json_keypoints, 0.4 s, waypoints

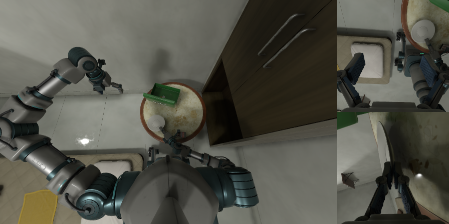R 384 45 545, 76 53 -38, -31 -22 -92, 3. L 508 281 936, 0 0 -100, 0 -100 0, 96. Camera 178 -1 1460, 36 -2 -93, -6 -100 0
{"right": {"points": [293.0, -18.5, 591.1, 387.3, 47.7, 555.7, 380.1, 42.7, 534.6]}, "left": {"points": [507.9, 280.7, 1055.8, 507.6, 222.6, 935.9, 507.6, 338.6, 935.8]}}

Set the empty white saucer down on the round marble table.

{"right": {"points": [293.5, -18.5, 590.8, 390.1, 49.6, 562.9, 378.2, 41.5, 527.7]}, "left": {"points": [507.7, 280.6, 1055.9, 507.6, 222.7, 935.9, 507.6, 338.7, 935.9]}}
